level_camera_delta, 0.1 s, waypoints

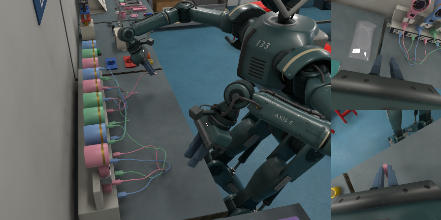R -68 703 1320, 51 86 -3, -7 1 -100, 11. L 62 571 603, -50 86 -11, -21 0 98, 23. Base. Camera 791, 0 57 82, 100 1 0

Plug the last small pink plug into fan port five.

R492488457500544499491 L500500500500499499500 B500500500
